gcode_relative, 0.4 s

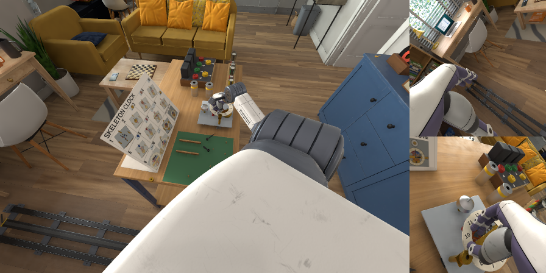R 425 -584 108, 0 0 -100, 89 -46 0, 19, tips 17 31 124, 24 65 125, 7 66 125, -10 40 66, -21 39 59. L 541 151 492, 0 0 -100, -100 0 0, 96, tips 15 12 123, 21 -106 124, 4 -106 125, -13 -107 122, -28 -104 102. Base. Head -52 55. Camera 96 -56 737, 36 -45 -82, -78 -62 0

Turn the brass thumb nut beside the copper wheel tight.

T1 G91 G1 X-20.7 Y2.7 Z-0.3 A0.0 B0.0 C0.0 S21.3
T1 M100 (thumb) -0.4 -0.9 0.9
